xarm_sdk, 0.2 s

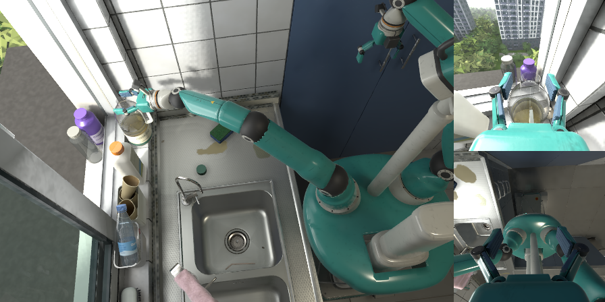R 371 20 1262, 0 0 -100, 0 -100 0, 96. L 412 887 1152, 23 95 -23, 97 -23 0, 63. Camera -352 531 2125, 47 0 -88, -11 -99 -6
right.set_servo_cartesian([371.2, 20.2, 1262.3, -180.0, 0.0, 0.0])
right.set_gripper_position(850)
left.set_servo_cartesian([412.0, 886.7, 1152.0, 178.8, -76.9, 77.8])
left.set_gripper_position(560)

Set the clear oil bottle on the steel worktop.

right.set_servo_cartesian([371.0, 19.9, 1262.4, -180.0, 0.0, 0.0])
left.set_servo_cartesian([412.9, 890.7, 1152.3, 178.9, -77.2, 77.6])
